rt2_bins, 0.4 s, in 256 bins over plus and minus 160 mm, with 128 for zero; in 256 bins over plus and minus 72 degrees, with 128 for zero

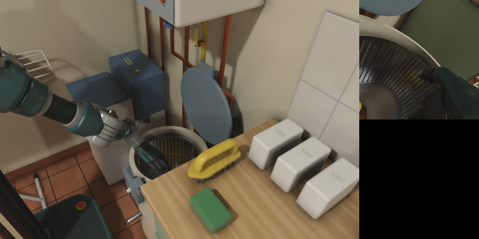R 471 -110 554, 10 -25 -96, 35 -90 27, 96, tips 15 -12 123, 21 106 124, 4 106 125, -13 107 122, -28 104 102. Camera 166 -752 1480, 40 62 -68, 84 -54 0

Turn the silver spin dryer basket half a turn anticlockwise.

0 123 114 111 128 128 130 0 128 128 128 128 128 128 128 128 128 128 128 128 128 128 128
